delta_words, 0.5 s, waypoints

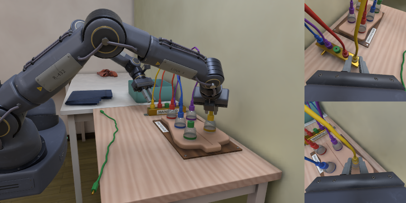R 223 247 760, 24 72 65, 94 -1 -34, 21. L -3 287 1051, 45 72 -53, -76 0 -65, 21. Base. Camera 363, 0 27 96, 100 -1 0

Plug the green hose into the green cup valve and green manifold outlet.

R left 106 up 19 near 99 tipnear 25 cw 2 tipright 1 open 3 L left 80 up 15 away 19 tipaway 21 cw 1 tipleft 16 open 3 B500500500
